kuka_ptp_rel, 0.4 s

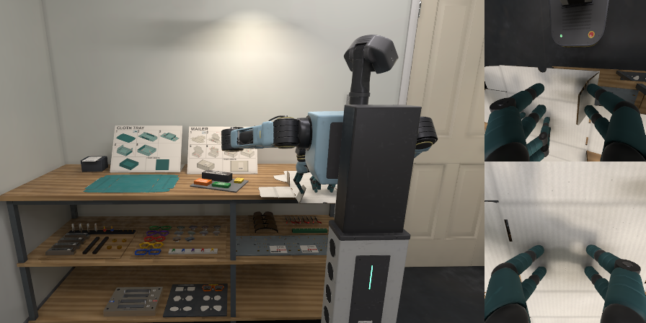R joints 53 17 -66 90 54 -100 -28, 452 -32 17, 0 0 -100, 0 100 0, 60, tips 19 -38 131, 19 38 131, -19 38 131, -19 -38 131. L joints 73 48 -89 131 75 -75 -8, 330 70 67, 0 -24 -97, 1 97 -24, 61, tips 18 39 131, 19 -38 131, -19 -38 131, -19 38 131. Torso joints 687. Base. Camera -952 429 514, 97 -4 -25, -4 -100 1

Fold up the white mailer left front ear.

R: PTP_REL {A1 -0.02, A2 -0.02, A3 -0.04, A4 -0.07, A5 -0.03, A6 0.07, A7 -0.02}
R: GRIP(60.9)
R: SET_ring({ring_x 0.0, ring_y 1.1, ring_z 0.3})
L: PTP_REL {A1 -1.62, A2 -9.22, A3 -4.23, A4 -7.06, A5 -4.43, A6 0.26, A7 3.44}
L: GRIP(58.7)
L: SET_thumb({thumb_x 0.0, thumb_y -1.5, thumb_z 0.0})
